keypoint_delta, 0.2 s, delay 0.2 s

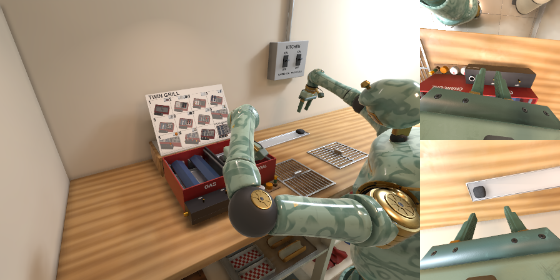R 562 421 1285, -14 97 19, -84 -2 -54, 61. L 89 426 589, 1 100 0, -95 1 -32, 21. Base. Camera 606, -2 43 90, 100 4 0

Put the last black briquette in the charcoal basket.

R521581524509499500502501512 L500500500 B500500500
